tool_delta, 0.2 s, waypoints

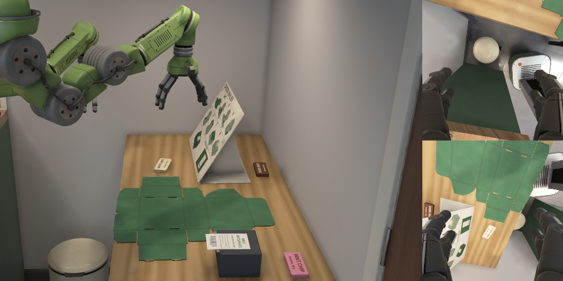R -72 517 1614, -1 100 1, -92 -1 -40, 126, tips 18 -72 147, 18 71 147, -18 71 147, -18 -71 147. L -428 616 1868, -2 100 0, 32 1 -95, 126, tips 18 72 147, 18 -71 147, -18 -71 147, -18 72 147. Base. Camera 861, 2 37 93, 100 -4 0

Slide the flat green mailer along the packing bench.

R511499510499497525479t500511500i500488500m500488500r500512500 L541535519504496543479t500489500i500512500m500512500r500488500 B500500500
